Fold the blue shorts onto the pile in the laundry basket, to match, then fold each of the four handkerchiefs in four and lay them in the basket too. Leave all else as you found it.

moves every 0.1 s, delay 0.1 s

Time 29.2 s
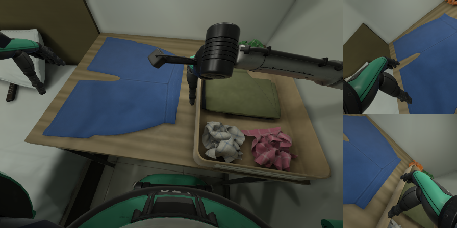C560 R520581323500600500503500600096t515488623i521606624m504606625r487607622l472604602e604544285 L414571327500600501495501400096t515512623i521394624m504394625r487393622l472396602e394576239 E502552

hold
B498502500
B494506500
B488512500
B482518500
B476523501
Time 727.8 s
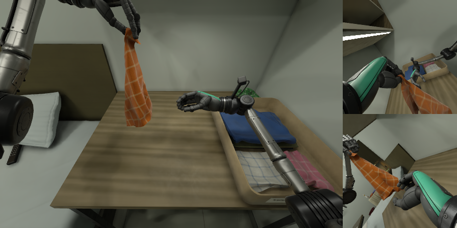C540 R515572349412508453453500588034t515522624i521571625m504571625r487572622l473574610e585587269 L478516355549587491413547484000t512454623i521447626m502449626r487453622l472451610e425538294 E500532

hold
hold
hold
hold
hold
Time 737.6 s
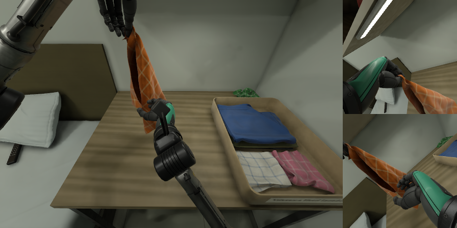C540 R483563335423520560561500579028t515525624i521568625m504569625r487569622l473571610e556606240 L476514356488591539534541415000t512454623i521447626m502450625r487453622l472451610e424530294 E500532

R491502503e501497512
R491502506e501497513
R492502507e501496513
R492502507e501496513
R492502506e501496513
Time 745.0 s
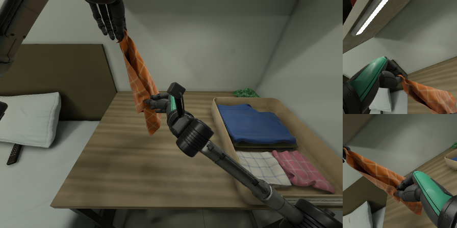C540 R488560341414528543544496590000t515543625i522550626m505547625r487547622l472549609e584592264 L470517356496592539520539410000t512454623i521447626m502449625r487453622l472451610e415535290 E500532

R519488505500492490500 L491509500498507500500
R516488508500493488500 L492510501499506500500
R515489509500493488500 L491511500499506500500
R515488508501493488500 L492510500499506500500e486506490
R516489508501493488500 L492510500498506500500
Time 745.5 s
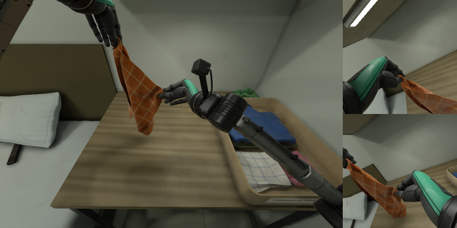C540 R498555343415544530528490595000t515543625i522550626m505547625r487547622l472549609e598579269 L465522356501593536509536407000t512454623i521447626m502449625r487453622l472451610e408540285 E500532

R516488508500493488500 L492510500498506501500
R515488508500494488500e513473509 L492510500498506501500
R514488507500494488500 L492510500499506500500
R514489508501493488500 L492510500499506500500
R512488508502493488500 L493511500498505502500
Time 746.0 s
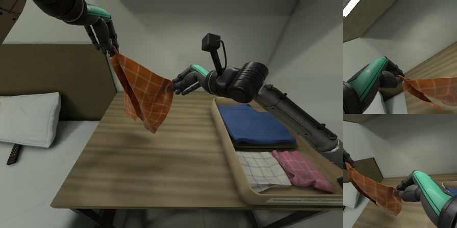C540 R506550347424561521513484598000t515544625i522551626m505547625r487547622l472549609e606566274 L461527356504594533498533406000t511454623i521447626m502449626r487453622l472451610e403543280 E500532

R510488509503494487500 L494511500498504503500
R508488510503495486500 L496512500498503504500
R507487511503494486500m500491495 L496512500498503504500
R507487511503494486500 L495512500498503504500
R508488510504495486500 L495512500498503505500
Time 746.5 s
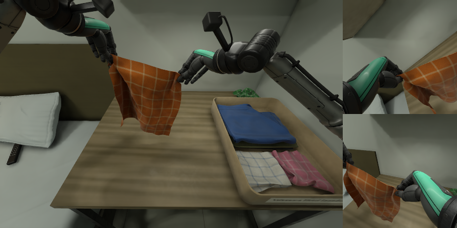C540 R511545352438577516497478597000t515544625i522551626m505546624r487547622l472549609e605556279 L458533356501595530490530405000t511454623i521447626m502449626r487453622l472451610e400546277 E500532

R507488510504495486500 L495512500498503505500
R507489509503495487500 L496511500498503504500
R505493505502496492500 L497507500
hold
R501499500
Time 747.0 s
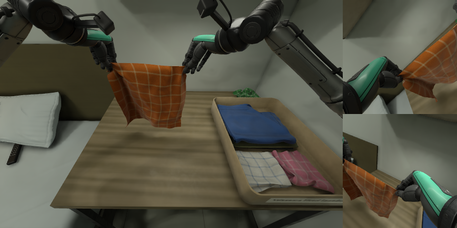C540 R515540356455588516483474595000t515544624i522551626m505546624r487547622l472549609e603549284 L456539356496596527483526405000t511453623i521447626m502449626r487453622l472451610e399547276 E500532

hold
hold
hold
hold
hold
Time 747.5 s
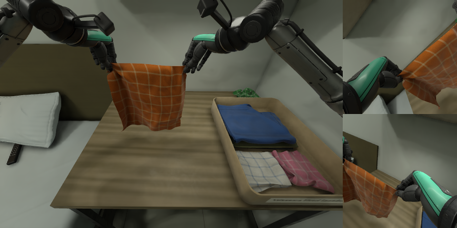C540 R515540356456588516483474595000t515544624i522551626m505546624r487547622l472549609e602549284 L456539356496596527483526405000t511453623i521447626m502449626r487453622l472451610e398547276 E500532

hold
hold
hold
hold
hold
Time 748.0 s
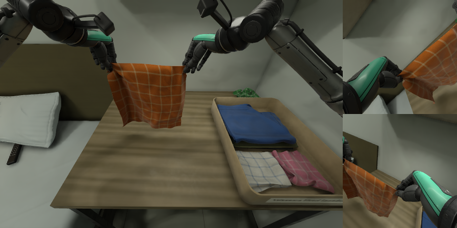C540 R515540356456588516483474595000t515544624i522551626m505546624r487547622l472549609e602549284 L456539356496596527483526405000t511453623i521447626m502449626r487453622l472451610e398547276 E500532

hold
hold
hold
hold
hold
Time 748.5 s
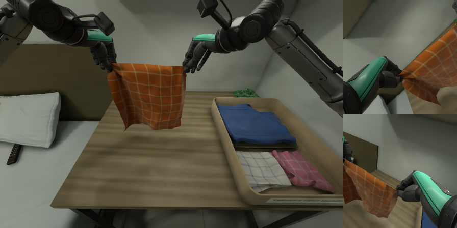C540 R515540356456588516483474595000t515544624i522551626m505546624r487547622l472549609e602549284 L456539356496596527483526405000t511453623i521447626m502449626r487453622l472451610e398547276 E500532

hold
hold
hold
hold
hold
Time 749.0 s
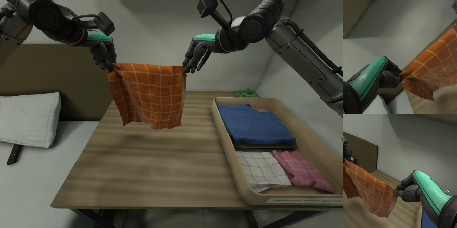C540 R515540356456588516483474595000t515544624i522551626m505546624r487547622l472549609e602549284 L456539356496596527483526405000t511453623i521447626m502449626r487453622l472451610e398547276 E500532

R501505509500501500500 L500505508501498507500
R500511518500501499500 L502512517502495513500
R500514522 L503515522503494515500
R501514522500500499500 L503515522503494516500
R500513522501501499500 L503515521503494516500
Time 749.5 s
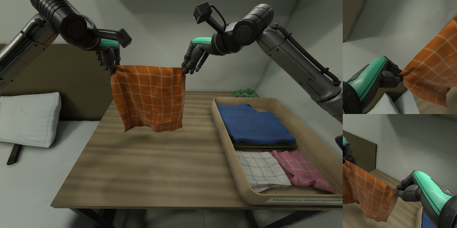C540 R515543362457589516483475595000t515544624i522551626m505546624r487547622l472549609e600549285 L456544362480594528485525405000t512453623i521447626m502449625r487453622l472451610e403547280 E500532

R500513518501501498500 L503515518503495515500
R500514505 L502514504501497510500
R500514491499501498500e507502495 L501513490499499505500
R500513482498501498500 L500513482499500503500
R499512481498500498500 L500513481499500502500
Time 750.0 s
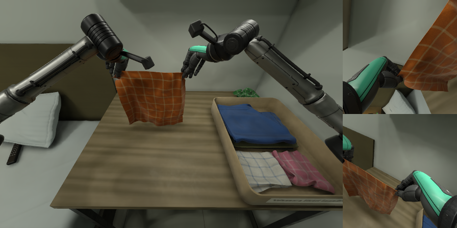C540 R515551367460590516483475595000t515544624i522551626m505546624r487547622l472549609e598551286 L456551367459587528486524404000t512453623i521447626m502449625r487453622l472451610e408547284 E500532

R499514482498500498500 L501514482498499502500
R499514482497500498500 L500515483497499502500
R500514480497500498500 L500515481497500501500e492502493
R500515478497500498500 L500515478497500500500
R499515476497500498500 L500514476497500500500
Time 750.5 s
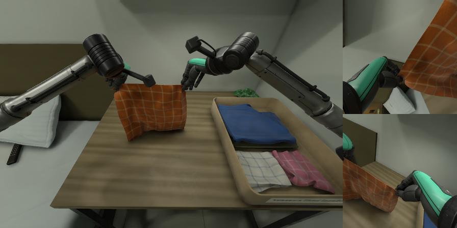C540 R515558358463592513483480596000t515544624i522551626m505546624r487547622l472549609e603553282 L456559357456586525486520403000t512453623i521447626m502449625r487453622l472451610e405550280 E500532

R499514476497500498500 L500515476496500501500
R499515477497500498500 L500515477496500501500
R500516477496500498500 L500515477496500500500
R500518477495500498500 L500517477495500501500
R500518477494500498500 L500518477494500501500
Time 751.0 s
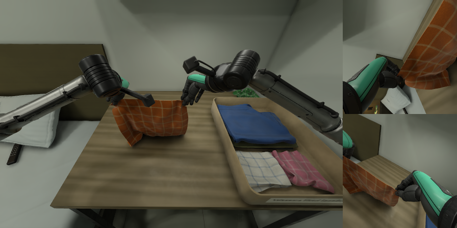C540 R515567345466594508483485597000t515544624i522552626m505546624r487547622l472549609e607556278 L456567345455587520486515402000t512453623i521447626m502449625r487453622l472451610e400553276 E500532

R499520477494500498500 L500520477493500501500
R499520477494500499500 L500520477493500501500
R500520477493500499500e506502493 L500520477494500501500
R500519478493499499500 L500519478494500501500
R500518480494499499500 L500518480494499500500e496502495
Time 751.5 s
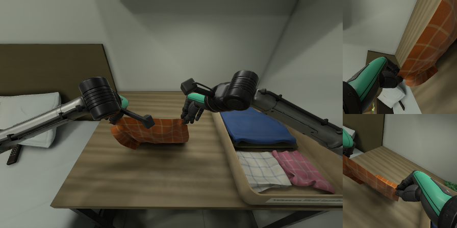C540 R515577333468595498483496599000t515545624i522552626m505546624r487547622l472549609e610559274 L456578332454588510485504401000t512453623i521447626m502449625r487453622l472451610e398556272 E500532

R500517482495500499500 L500517482495499499500
R499516483496500499500 L500516483496500499500
R499516482496500499500 L500516483495500499500
R500516482496500499500 L500516483495500499500
R500515484496500499500 L500514484496500499500
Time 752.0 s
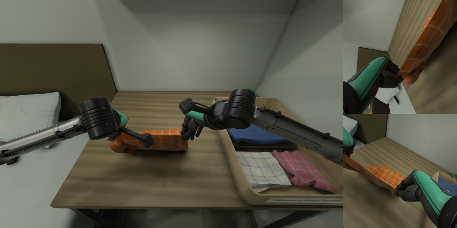C540 R515586322470595490483505598000t515545624i522552626m505546624r487547622l472549609e612561270 L456587322455589502486495401000t512453623i521447626m502449626r487453622l472451610e396558268 E500532

R500509490 L500509489
L500503496499500500500
L500500500499500500500
hold
L500500500
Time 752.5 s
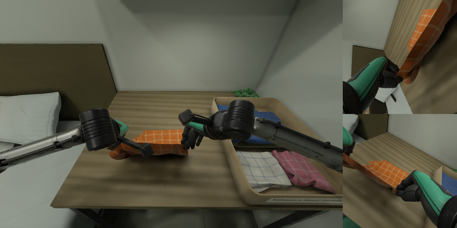C540 R515591318471595487483509598000t515545624i522552626m505546624r487547622l472549609e612562269 L456591318455590498486491401000t511453623i521447626m502449626r487453622l472451610e395559266 E500532

hold
hold
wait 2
R500488514504500501500 L500487514505501499500
R500476528508500501500 L500475528510501499500
R501470534510500501500 L500470534512501498500
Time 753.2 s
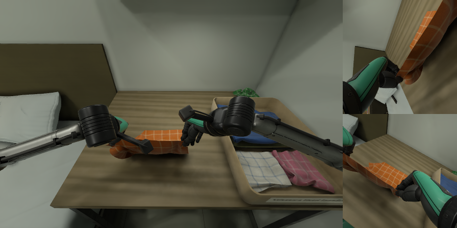C540 R515587322470595490483505598000t515545624i522552626m505546624r487547622l472549609e612562269 L456588322456590503485496401000t512453623i521447626m502448626r487453622l472451610e395559267 E500532

R501470534510500502500 L499471534512502498500
R501470534510500502500e496490509 L499471533512502498500
R501470533510500502500 L500470533512502498500
R501471532509500502500 L500470531512503497500
R500472531506500503500 L499471530512504497500
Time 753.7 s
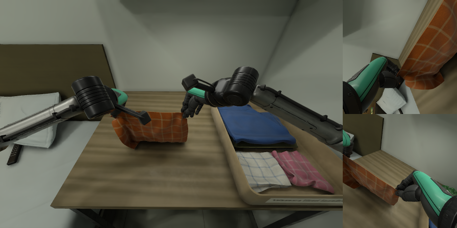C540 R515572341467594507483487598000t515545624i522552626m505546624r487547622l472549609e609558275 L456573340460589523483517403000t512453623i521447626m502449625r487453622l472451610e396555271 E500532

R501471531505500503500 L498471530512505497500
R501471531505499504500 L499471529512505496500e497492500
R501471531505500504500 L499471529512505496500
R501472530505500503500 L499472528512505497500
R501477526505500502500 L499477525510505497500
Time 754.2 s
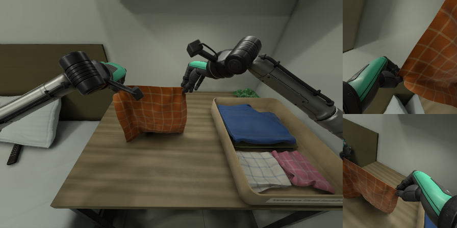C540 R515557357461591514483478596000t515544624i522551626m505546624r487547622l472549609e604554281 L456557357468584544476538411000t512453623i521447626m502450625r487453622l472451610e396552272 E500532

R501482522504500502500 L498482522508504497500
R501485520504500502500 L498485520507504497500
R501485519504500501500 L498485519507504497500
R501486519504500501500 L498486519506504497500
R501485520504500501500 L498486519506504497500
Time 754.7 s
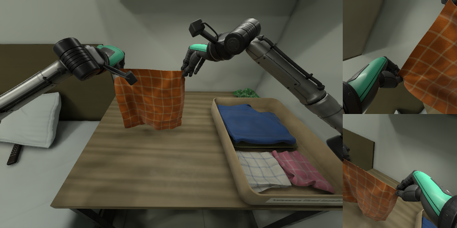C540 R515548369459589520483471594000t515544624i522551626m505546624r487547622l472549609e598551286 L456547369476578557472551418000t512453623i521447626m502450625r487453622l472451610e397551273 E500532

R501485520504500501500e493491507 L498486520506504497500
R501486519504500501500 L498487518506504497500
R501491512 L499492511504503498500e499497500
R501496504 L499496504
hold
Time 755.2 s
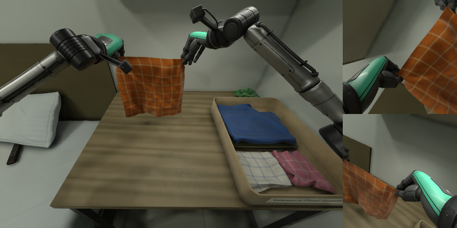C540 R515541378457587524483466593000t515544624i522551626m505546624r487547622l472549609e594547289 L456541377482574565469558425000t512453623i521447626m502450625r487453622l472451610e398550274 E500532

hold
hold
hold
hold
hold
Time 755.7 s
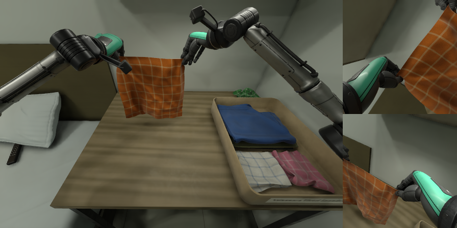C540 R515541378457587524483466593000t515544624i522551626m505546624r487547622l472549609e594547289 L456541377482574565469559425000t512453623i521447626m502450625r487453622l472451610e397550274 E500532

hold
R501510497499500500500 L500511497
R501521495498500500500 L499522494
R501527494498500500500 L499527493
R500525492498500500500 L500525493
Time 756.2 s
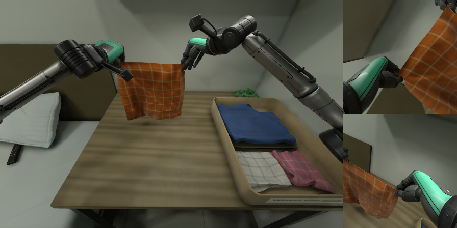C540 R515547377457588523483468593000t515544624i522551626m505546624r487547622l472549609e595549288 L456547376482574565469559425000t512453623i521447626m502450625r487453622l472451610e396552272 E500532

R500522487498500500500 L500522488
R500519482497500500500 L500518482498500501500
R501517479497500499500 L499515479
R500515479498500499500 L499514479497500501500
R500511478497500499500 L499512478496500502500
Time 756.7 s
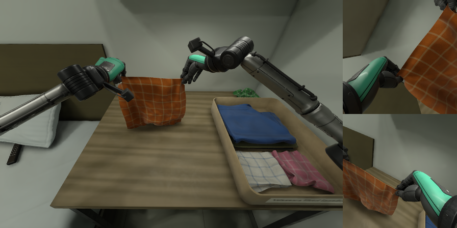C540 R515558369458589519484472594000t515544624i522551626m505546624r487547622l472549609e599555284 L456557368482575564469557424000t512453623i521447626m502450625r487453622l472451610e393555266 E500532

R500507476496500499500 L500507477494500502500
R500504475496500498500 L500504476493500502500
R500504475497500498500e510497493 L500503475493500503500e493491494
R500504475497500498500 L500503475493500503500e494491494
R500503475496500498500 L500503476493500503500e495493495
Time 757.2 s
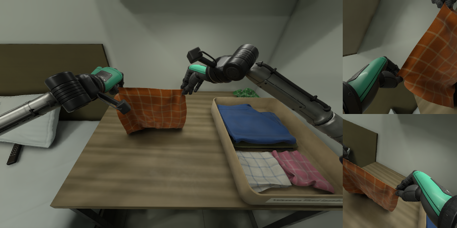C540 R515561356461591515484477596000t515545624i522552626m505546624r487547622l472549609e604556280 L456561355478580555467547418000t512453623i521447626m502449625r487453622l472451610e389553262 E500532

R500504475496500498500 L500504476493500503500e495494495
R500504476496500498500 L500504476492500503500
R500504477496499498500 L500504478491500503500
R500504478495499498500 L501505479490499503500
R500506478495500498500 L501505479489499503500
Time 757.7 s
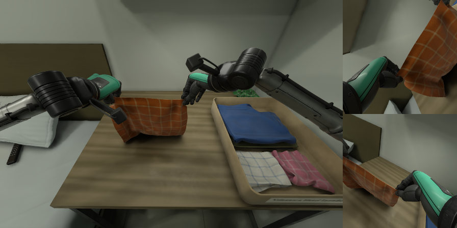C540 R515564343464593509483484597000t515545624i522552626m505546624r487547622l472549609e608556277 L456563342474586544465534413000t512453623i521447626m502449625r487453622l472451610e387550259 E500532

R500506479495500498500 L500505480488499503500
R499506479495500498500 L500505480488499503500
R499505478495500498500 L501505479489499503500
R499505478495500498500 L500505479489499503500
R500506479496500498500 L500506480489499502500
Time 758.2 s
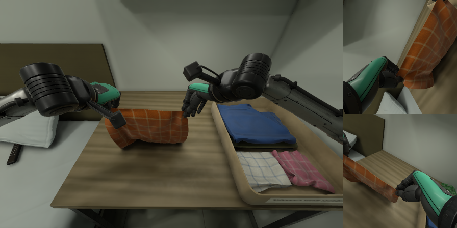C540 R515567331467594501483493598000t515545624i522552626m505546624r487547622l472549609e610556275 L456567330468591525465513407000t511453623i521447626m502449626r487453622l472451610e388549261 E500532

R500511483496500498500 L500510484491499501500
R500515487495499499500 L500515487493499501500
R500517489495499499500 L500518489494499501500
R500517488496500499500 L500517490494498501500
R499517488496500499500 L500517489494498500500
